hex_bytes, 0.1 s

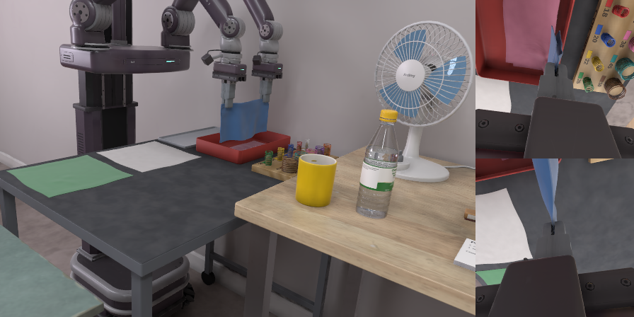R -18 213 1247, -1 100 -1, 78 0 -62, 2. L 108 214 1401, 0 100 -1, 78 0 -63, 2. Base. Camera 421, 2 30 95, 100 -7 0

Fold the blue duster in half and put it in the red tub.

8CE7EA7F2800800800FFF8D47EE800800800800FFF800800800
